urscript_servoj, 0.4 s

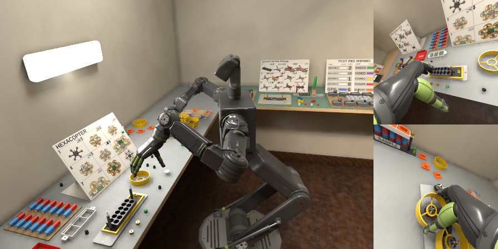R joints 101 63 -104 133 55 -98 116, 415 -288 878, 6 2 -100, 69 -72 3, 95, tips 15 -8 124, 21 104 125, 4 100 126, -12 98 121, -27 97 106. L joints 102 86 -75 123 -105 91 -126, 402 399 1008, 0 -1 -100, -94 -35 1, 96, tips 15 12 123, 21 -106 124, 4 -106 125, -13 -107 122, -28 -104 102. Torso joints 319. Base. Camera 136 1319 1590, 10 -91 -39, -99 -7 -8
servoj([1.7677, 1.0971, -1.8231, 2.3231, 0.9569, -1.7088, 2.0323]) # right
rq_move(3) # right
set_thumb([0.015, -0.008, 0.124]) # right
set_index([0.021, 0.104, 0.125]) # right
set_middle([0.004, 0.100, 0.126]) # right
set_ring([-0.012, 0.098, 0.121]) # right
set_little([-0.027, 0.097, 0.106]) # right
servoj([1.7846, 1.5047, -1.3165, 2.1385, -1.8343, 1.5873, -2.2071]) # left
rq_move(0) # left
set_thumb([0.015, 0.012, 0.123]) # left
set_index([0.021, -0.106, 0.124]) # left
set_middle([0.004, -0.106, 0.125]) # left
set_ring([-0.013, -0.107, 0.122]) # left
set_little([-0.028, -0.104, 0.102]) # left
set_torso([0.319])
set_base([0.000, 0.000, 0.0000])

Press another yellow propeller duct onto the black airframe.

servoj([1.7480, 1.0939, -1.8315, 2.3213, 0.9349, -1.7001, 2.0435]) # right
rq_move(42) # right
set_thumb([0.016, 0.021, 0.127]) # right
set_index([0.019, 0.090, 0.128]) # right
set_middle([0.005, 0.091, 0.126]) # right
set_little([-0.028, 0.099, 0.106]) # right
set_base([0.000, 0.000, -0.0001])
